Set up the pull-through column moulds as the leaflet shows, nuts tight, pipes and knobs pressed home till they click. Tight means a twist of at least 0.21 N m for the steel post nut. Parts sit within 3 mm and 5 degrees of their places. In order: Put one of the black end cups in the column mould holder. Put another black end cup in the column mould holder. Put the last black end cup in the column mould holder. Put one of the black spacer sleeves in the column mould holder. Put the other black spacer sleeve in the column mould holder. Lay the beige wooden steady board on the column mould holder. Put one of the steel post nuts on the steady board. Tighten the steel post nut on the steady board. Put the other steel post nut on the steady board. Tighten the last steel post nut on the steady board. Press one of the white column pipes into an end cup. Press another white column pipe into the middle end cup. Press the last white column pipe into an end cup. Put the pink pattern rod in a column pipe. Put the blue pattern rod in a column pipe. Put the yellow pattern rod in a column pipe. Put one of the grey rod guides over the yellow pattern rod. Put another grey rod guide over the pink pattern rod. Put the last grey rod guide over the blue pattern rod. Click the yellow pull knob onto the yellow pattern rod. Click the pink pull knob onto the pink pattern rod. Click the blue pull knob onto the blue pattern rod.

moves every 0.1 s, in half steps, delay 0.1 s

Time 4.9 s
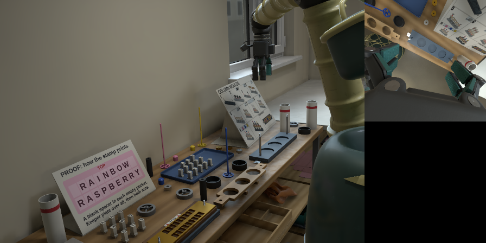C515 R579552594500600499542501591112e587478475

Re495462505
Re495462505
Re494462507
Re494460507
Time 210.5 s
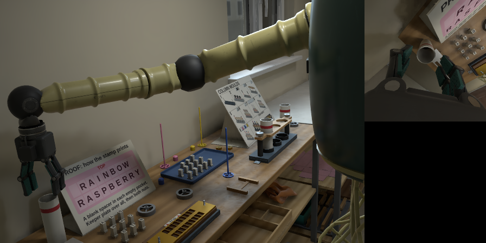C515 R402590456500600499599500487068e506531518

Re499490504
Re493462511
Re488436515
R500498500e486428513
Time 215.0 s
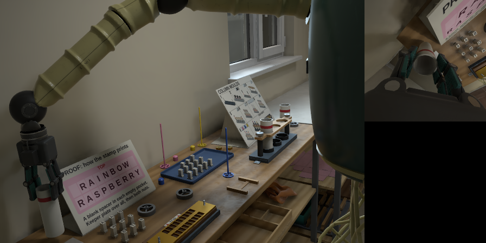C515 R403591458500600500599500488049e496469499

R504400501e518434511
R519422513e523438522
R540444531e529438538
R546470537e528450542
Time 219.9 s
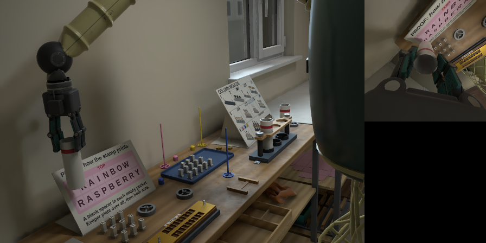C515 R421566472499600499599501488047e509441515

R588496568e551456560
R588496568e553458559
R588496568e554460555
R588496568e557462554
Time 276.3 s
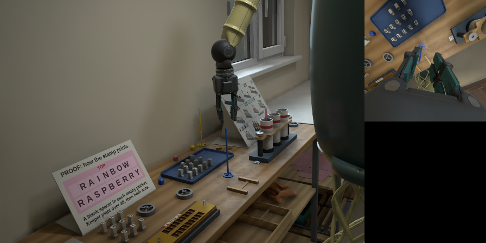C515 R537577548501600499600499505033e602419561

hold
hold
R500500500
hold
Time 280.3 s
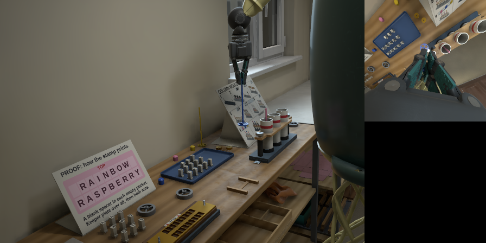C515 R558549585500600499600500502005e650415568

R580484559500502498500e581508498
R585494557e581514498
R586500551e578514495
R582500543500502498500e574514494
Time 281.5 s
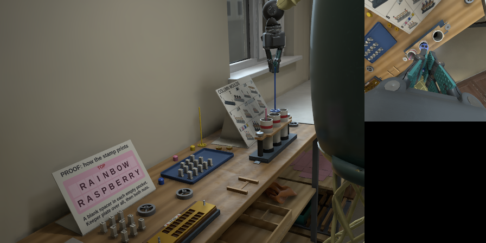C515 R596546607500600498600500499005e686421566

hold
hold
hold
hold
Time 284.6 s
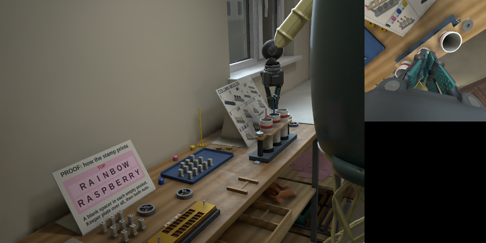C515 R594585607500600499600500499005e669437580

R500504500500500500511
hold
R500504498
hold
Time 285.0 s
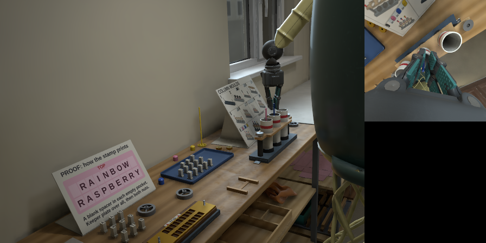C515 R594585607500600499600500499017e669437580

R500492498
R500472500
R496452501
R476446504500504500500
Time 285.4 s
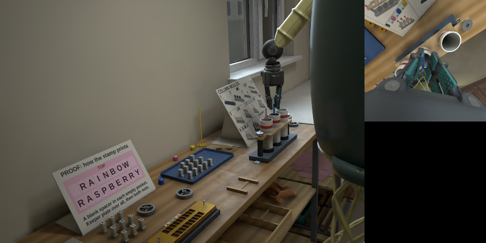C515 R594583607500600499600500499017e670436579

R453450513500508500503
R426458523499512498500e446486503
R408464530498514500503e426492506
R403466531500516500500
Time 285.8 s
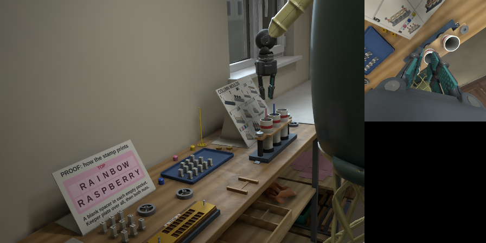C515 R588574609500600499600500495020e666432578

R403466531502518500503
R403464531502518500500
R403466531500516500504
R401470531500516502500e423508501
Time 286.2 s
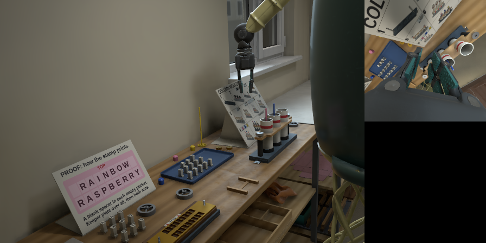C515 R565565617501600499598499481026e650432579

R401474533501516502503e418510500
R401482533502516500500e416518499
R399494532502518500500e411530500
R399500532501518502500e411536500
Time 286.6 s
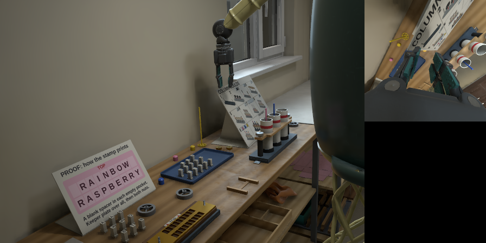C515 R543560624500600499595499469033e632435579

R401504533501516502500e412540498
R412514529502516500500e418546498
R428530523502512500500e430550499
R459554514501508502500e452548502
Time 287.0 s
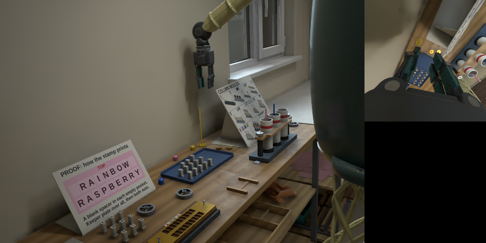C515 R522561631500600498590499457033e613444579

R486572505
R501566502
R504546501
R500522500
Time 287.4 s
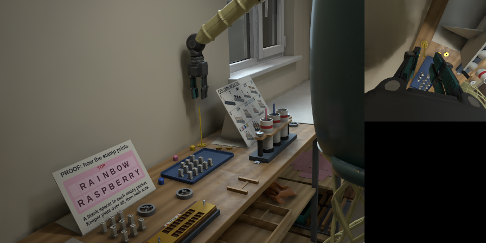C515 R517574633500600498589499454033e605454580

hold
hold
hold
hold
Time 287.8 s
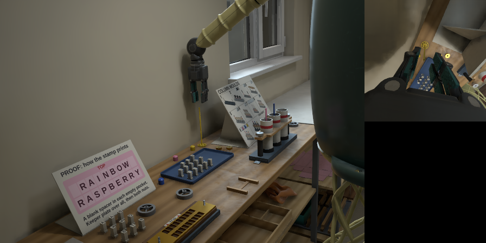C515 R516577633499600499589500454033e605456581

hold
hold
hold
R500522498500500498500
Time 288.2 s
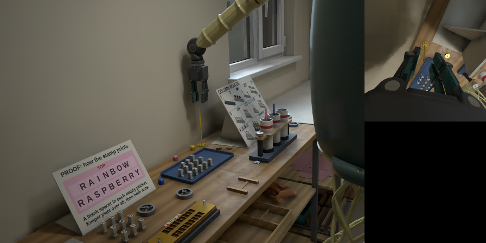C515 R517577633499600499589500454033e605456581

R500546500500498498485
R500558500
R500550500500500500500e485528502
R500528498
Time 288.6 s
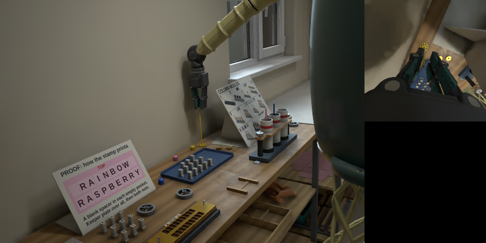C515 R517585633500600499589499455018e603461581

hold
hold
R500500500500500500482
hold
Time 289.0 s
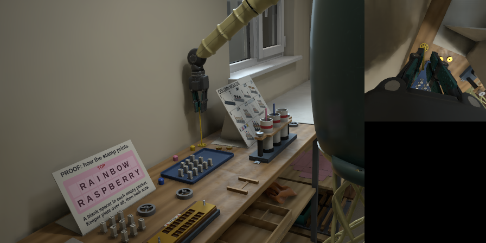C515 R517589633500600499589499454017e602463581

hold
hold
R500498498
hold
hold
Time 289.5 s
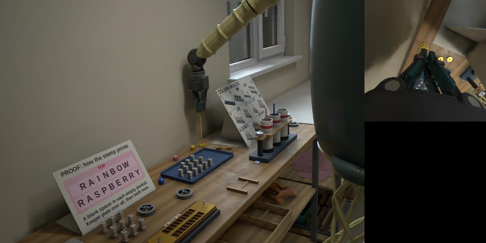C515 R517589633500600499589499454005e602463581

hold
R500472500
R500442500
R500412498
R501402494e517438488
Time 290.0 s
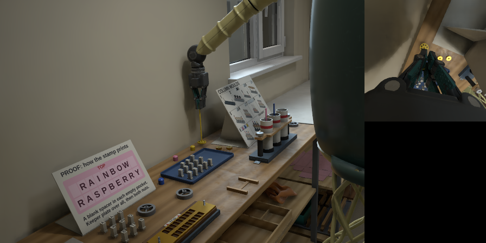C515 R517583633500600499589499454005e603460581

R504406491
R512420485
R535428470
R553430456500498500500e562420485
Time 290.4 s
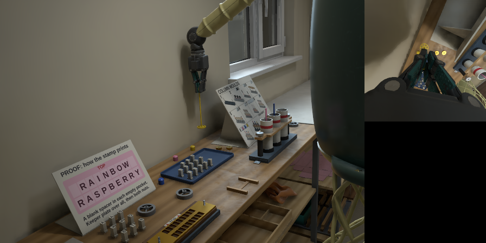C515 R518564631500600499589500455005e609446579

R563428448e567418480
R567430449499498498500e573426479
R572442450e579436481
R582458453498498500500e583444482
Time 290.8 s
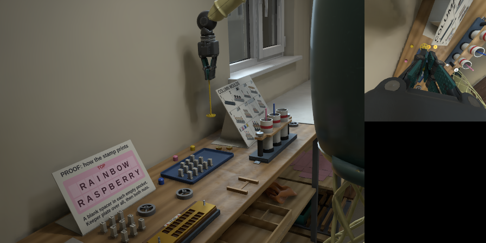C515 R531549621500600500590500456005e624429575

R591468457498496500500e587450481
R599472461e591460482
R600476470499498498500e595468483
R604478481499498498500e597474483
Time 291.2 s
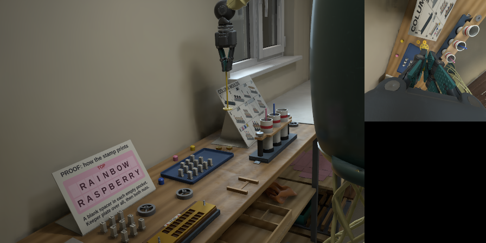C515 R550541612500600500590500457005e643418571

R605478492498498500500e599482482
R607478500498498500500e600488480
R607478510499496498500
R604478520
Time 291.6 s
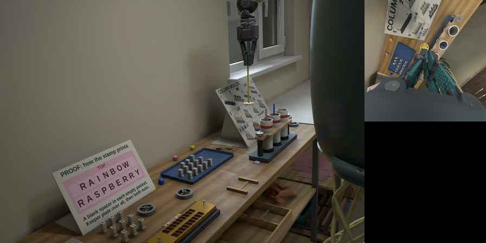C515 R570536610499600499591500459005e665413566

R602486530499498498500
R598496535500498498500e582516488
R591514540500498498500e566520492
R578528540500498498500e549526500
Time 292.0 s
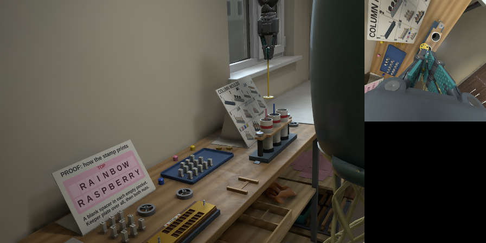C515 R594533616500600499592500461005e686416563

R554542530e527528507
R531548518e509524513
R518544511e499518512
R511532507
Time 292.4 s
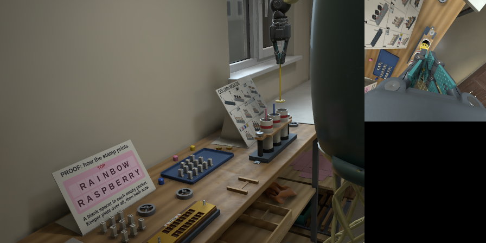C515 R607541622500600499592499462005e693422564

R507518504
R504508501500498500500
R502504500
hold
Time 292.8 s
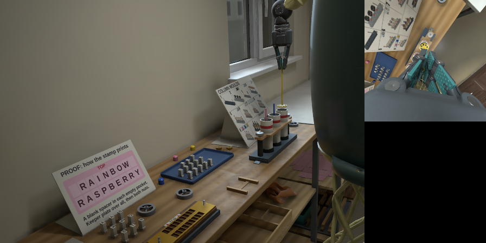C515 R609546623500600499593499462005e693424566

hold
hold
hold
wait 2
R496508499
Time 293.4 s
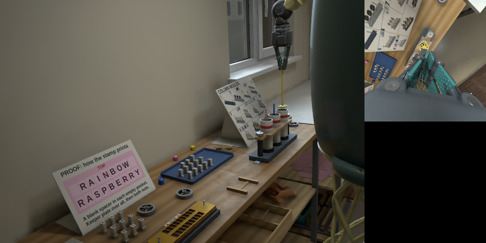C515 R609546623500600499593499462005e693424566

R496518499500500502500
R498522500
R500522500
R499536498
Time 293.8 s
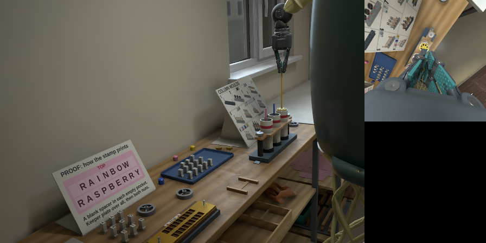C515 R609550624500600499593500462005e693426567

R499552498
R498566500e478522521
R500572500e473524524
R500574498
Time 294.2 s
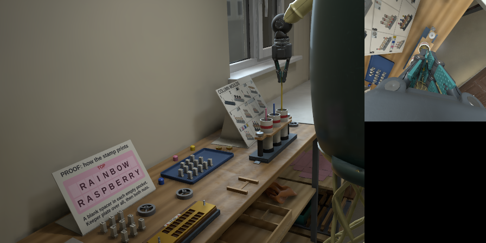C515 R609562624500600498593500462005e689430571

R499572498
R499570498
R498566500
R498554500e477524517
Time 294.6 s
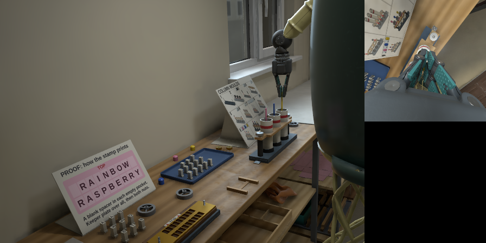C515 R609578623500600498593499462005e684437576

R500538500e481516512
R500520498
hold
hold
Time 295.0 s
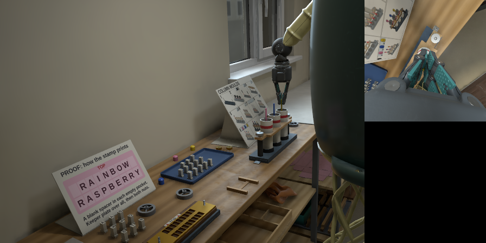C515 R608585624499600499593500462005e680441579

hold
hold
R500504498e473484499
Re449466497
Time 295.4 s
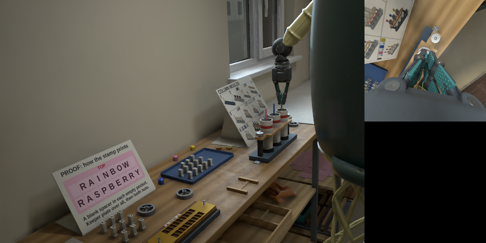C515 R609585624499600498593500462005e680441579

Re437460496
Re436462494
R500504498e436466494
Re438470493
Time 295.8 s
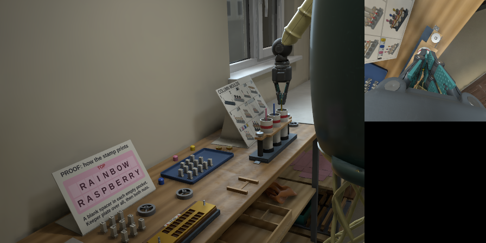C515 R608585624499600499593500462005e669434578

Re438472493
Re440476493
Re452484494
hold
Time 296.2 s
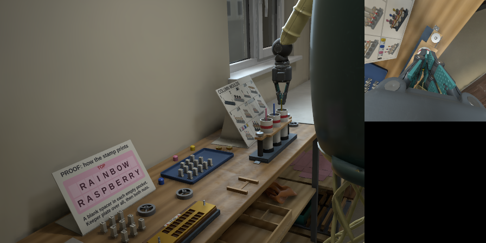C515 R608585624499600499593500462005e658428576

hold
hold
R500504498500500500511
hold
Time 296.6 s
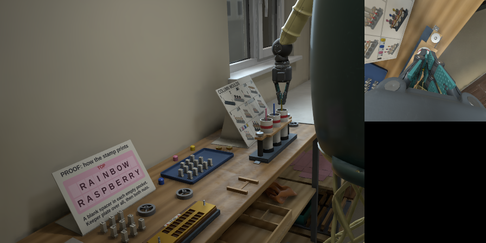C515 R609585624499600499593500462006e655427576

hold
hold
R499488498
R499464498e505476487
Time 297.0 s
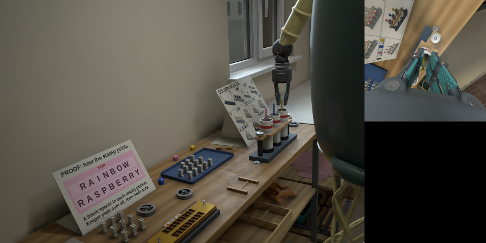C515 R609585623499600499593500462017e655427576

R504446509e517468482
R516444533500502500500
R533462556500504498516
R544490577e540530512
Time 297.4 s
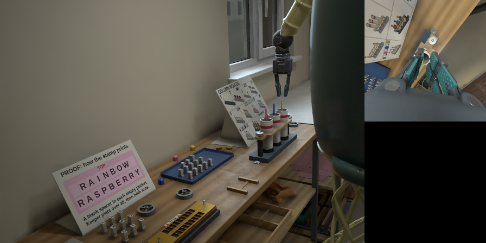C515 R610576626499600499592500462017e660422573

R546522586498504500527e530552526
R541550581e518570535
R536568571502504500511e507578539
R535578565e503584538
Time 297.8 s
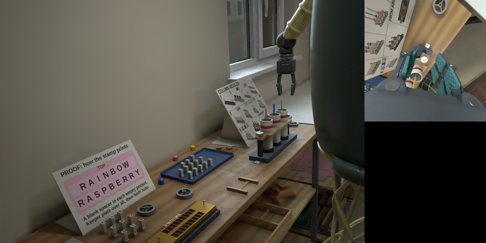C515 R620581646500600498591499459047e666432578

R535580565502504500512e503588536
R535582567e500590533
R535582567502504500509
R535582567e514604524
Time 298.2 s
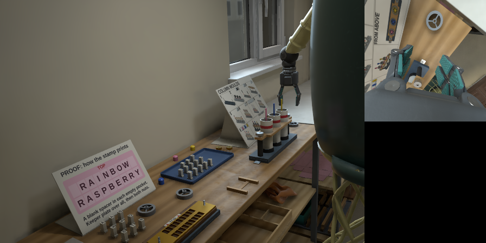C515 R628599660499600497590499457069e667452586

R535580565e511608521
R536576563504504499500e497604520
R529568557e492594515
R520550542502502500500e503576505
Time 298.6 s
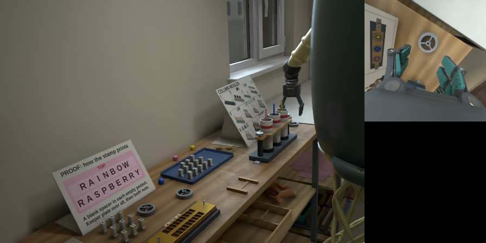C515 R636616674500600498589499454074e668474591

R513530524e510552501
R506512510
hold
hold
